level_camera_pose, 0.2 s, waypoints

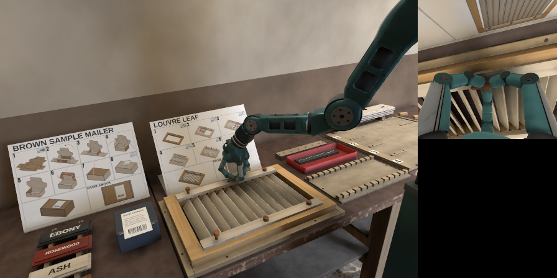R 66 523 830, 0 100 0, 95 0 -33, 11, tips 0 -14 134, 11 6 134, -12 7 135. Base. Camera 1369, -3 38 92, 100 8 0
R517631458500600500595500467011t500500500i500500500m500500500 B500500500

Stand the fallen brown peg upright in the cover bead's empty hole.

R516629458500600500595500467000t500506496i492495494m510494492
